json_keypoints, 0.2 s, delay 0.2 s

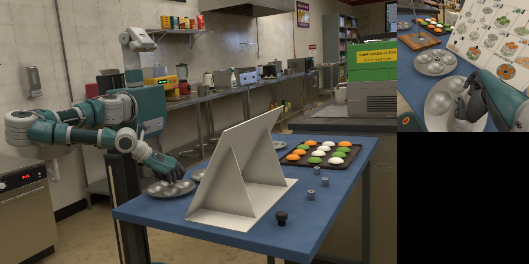R 349 -186 40, -14 38 -91, 94 34 0, 17, tips 17 24 107, 17 69 108, 6 44 74, -10 41 66, -21 39 60. Base. Camera 1125 -1084 440, -57 80 -20, 82 56 -9
{"arm": {"points": [365.4, -231.6, 150.1, 331.5, -192.3, 40.3, 366.5, -179.5, 40.5], "thumb": [16.7, 24.3, 106.7], "index": [17.1, 69.4, 107.8], "middle": [5.8, 43.7, 74.2], "ring": [-9.7, 40.7, 66.1], "little": [-21.2, 39.0, 60.0]}, "base": [0.0, 0.0, 0.000]}

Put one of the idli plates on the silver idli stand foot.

{"arm": {"points": [358.8, -227.6, 150.6, 324.1, -188.8, 40.8, 359.0, -175.4, 40.9], "thumb": [16.7, 24.7, 106.2], "index": [17.0, 69.8, 107.9], "middle": [6.0, 43.7, 74.1], "ring": [-9.7, 40.4, 65.8], "little": [-20.8, 39.7, 59.7]}}
